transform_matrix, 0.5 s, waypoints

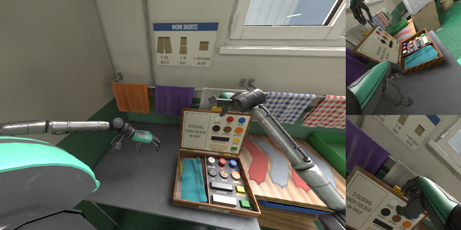R 615 35 407, 35 13 -93, 88 30 37, 40, tips 14 19 124, 21 75 126, 4 75 125, -13 75 122, -28 76 109. L 371 320 211, 5 -8 -100, -58 81 -9, 75, tips 15 -2 125, 21 -92 126, 4 -92 125, -12 -92 122, -28 -93 108. Base. Head 26 35. Camera 80 39 719, 73 35 -58, 44 -90 0
right matrix: -0.327 0.878 0.348 0.615 0.945 0.302 0.126 0.035 0.005 0.370 -0.929 0.407; gripper: 0.040; thumb: 0.014 0.019 0.124; index: 0.021 0.075 0.126; middle: 0.004 0.075 0.125; ring: -0.013 0.075 0.122; little: -0.028 0.076 0.109
left matrix: -0.814 -0.579 0.049 0.371 -0.581 0.810 -0.077 0.320 0.005 -0.091 -0.996 0.211; gripper: 0.075; thumb: 0.015 -0.002 0.125; index: 0.021 -0.092 0.126; middle: 0.004 -0.092 0.125; ring: -0.012 -0.092 0.122; little: -0.028 -0.093 0.108
base: 0.000 0.000 0.000
head: 0.451 0.619

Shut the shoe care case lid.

right matrix: -0.296 0.880 0.371 0.653 0.955 0.272 0.117 0.046 0.002 0.389 -0.921 0.414; gripper: 0.041; thumb: 0.015 0.019 0.124; ring: -0.013 0.074 0.122; little: -0.028 0.077 0.109
left matrix: -0.789 -0.613 0.046 0.355 -0.615 0.785 -0.079 0.338 0.012 -0.091 -0.996 0.214; gripper: 0.080; thumb: 0.015 0.001 0.125; index: 0.021 -0.094 0.126; middle: 0.004 -0.094 0.125; ring: -0.012 -0.094 0.122; little: -0.028 -0.095 0.107
